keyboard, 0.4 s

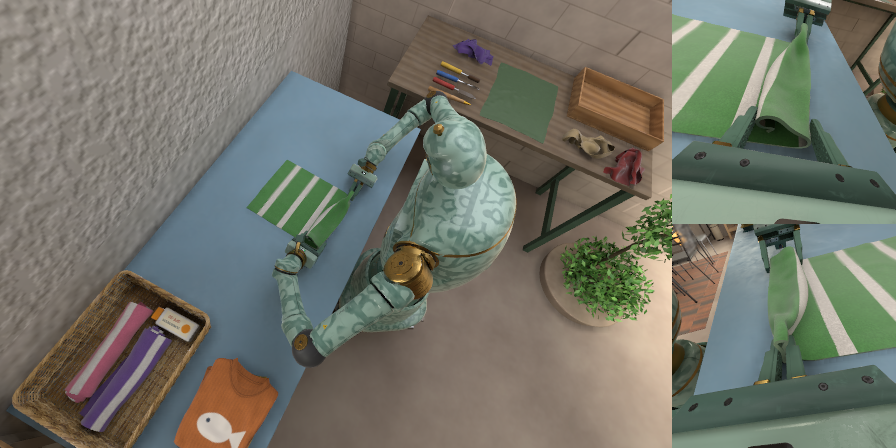R 195 1126 660, -44 50 -75, -87 -2 50, 7. L 54 1128 466, 45 50 74, 85 2 -53, 71. Base. Camera 1148, 11 90 43, 99 -12 0

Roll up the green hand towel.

R> x3 L> d6 f1 s3 x20
